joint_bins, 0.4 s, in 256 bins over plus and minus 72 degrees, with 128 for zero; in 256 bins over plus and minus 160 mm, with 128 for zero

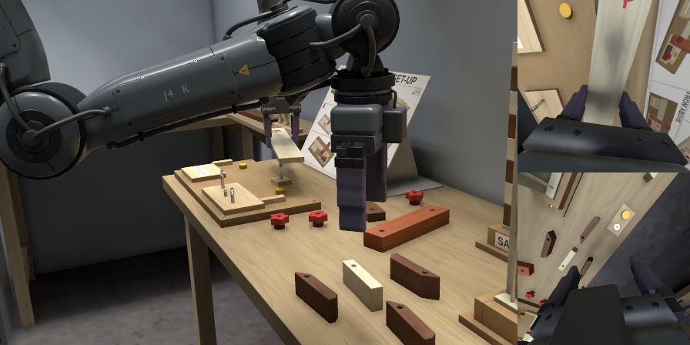R joints 12 -4 -27 97 6 -110 22, 452 -50 999, 0 0 -100, 0 -100 0, 94. L joints 11 102 -92 101 -10 1 29, 76 618 913, -1 -1 -100, 87 49 -1, 56. Torso joints 755. Base. Camera 610 -675 1222, -41 87 -27, 91 41 -6

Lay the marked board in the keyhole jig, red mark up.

128 128 128 128 128 128 128 255 119 129 131 133 131 124 71 126 129 128 128 128
